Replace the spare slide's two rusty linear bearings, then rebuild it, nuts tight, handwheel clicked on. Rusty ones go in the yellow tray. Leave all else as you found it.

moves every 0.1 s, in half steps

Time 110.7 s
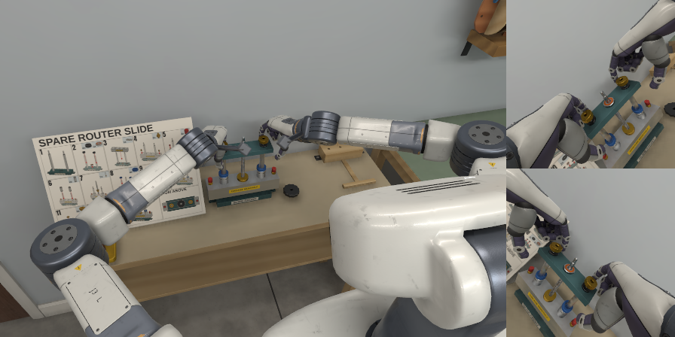C544 R519668450477595520445471578044t515509624i515592624m507544574r490540566l478539560e617614386 L485668439510595528492529405044t515491625i513407625m507457574r490460566l478461560e428634335

R536496473i498495500 L516496458i504507500
R509496460i499492501 L485498460i502509500
R485500460i500493501 L462500473i500508500
R466502475i501495501 L456502498i499505500
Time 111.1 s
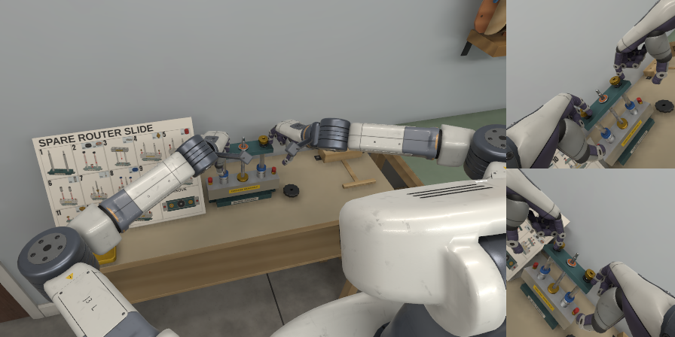C544 R522667443477595521447470579039t515509624i513583625m507544574r490540566l478539560e623614385 L484667433510595529490530405038t515491625i518419625m507457574r490460566l478461560e424634331

R456504489i502497500 L456504519i499503500
R458506510i502501500 L469504534i498497501
R472504528i502505500 L489506542i498493501
R495504538i501507500e480488504 L517504535i497489501
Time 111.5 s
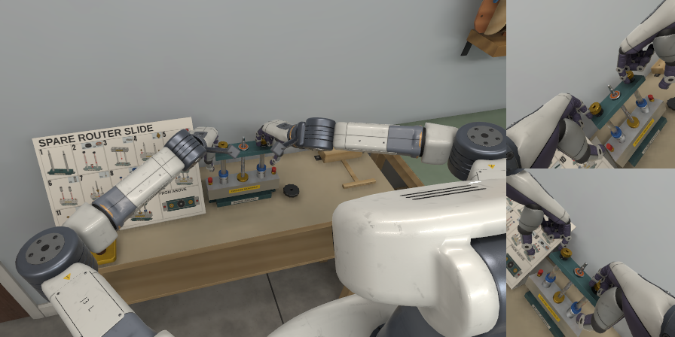C544 R514667445477595521445470578038t514509624i516581625m507544574r490540566l478539560e616615387 L478667438510595529492530405036t515491625i516423625m507457574r490460566l478461560e425633332

R517504540i500507500e494488500 L539502522499500501500i498489500
R535500529e514496497 L548500503i499491500
R545498516i498502500 L547500486i501496500
R545498495 L533498470i502502500
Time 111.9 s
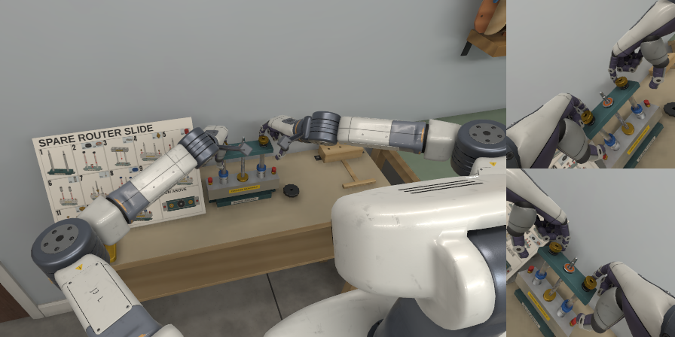C544 R519668450478595520445470578044t515509624i516592625m507544574r490540566l478539560e617613386 L485668439510595528492529405044t515491625i513407625m507457574r490460566l478461560e428633336

R533498473i498493500 L514498458i503506500
R509498460i499491501 L485498462i503509501
R487498458i500491501 L463500472i501510501
R466498469i501494501 L453502495i499509500e479494478
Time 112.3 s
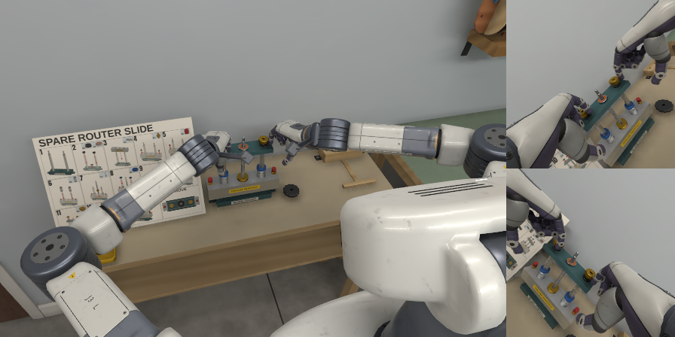C544 R522667444477595521447470579039t515509624i513583626m507544574r490540566l478539560e622614385 L485667433510595529490530405040t515491625i519415626m507457574r490460566l478461560e425634332

R454500485i502496500 L450504517i498507500e490490491
R455504508i502500500 L462506533i497501500e505492507
R470506530i501502500 L488504540i497494500
R496504537i501506500 L519504536i496491500
